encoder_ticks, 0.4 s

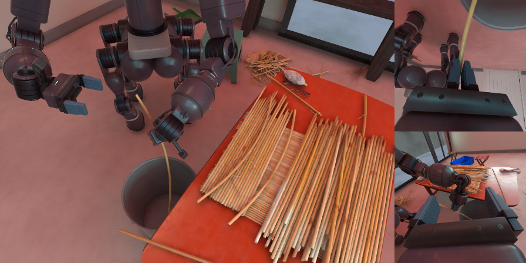R joints 33 36 2 115 -74 53 -75, 616 -173 313, 32 94 -10, 95 -31 5, 94. L joints 70 17 -35 68 -124 96 68, 605 -5 73, -51 -23 -83, 43 -90 -1, 8. Torso joints 47. Camera 1142 34 767, -60 12 -79, 18 98 1
2420,2454,2070,3354,1203,2654,1198,94,2839,2247,1653,2823,640,3142,2821,8,47

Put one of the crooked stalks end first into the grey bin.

2420,2454,2070,3354,1204,2654,1198,94,2895,2199,1645,2664,638,3106,2797,0,47
